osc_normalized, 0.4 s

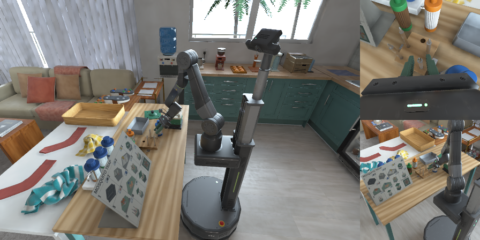R 462 -81 101, 63 36 -69, 50 -87 0, 28. Base. Camera 203 939 876, 7 -84 -55, -100 -8 0

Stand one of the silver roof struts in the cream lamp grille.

[-0.003, 0.003, -0.026, -0.005, 0.004, -0.001, 0.48, 0.000, 0.000, 0.000]
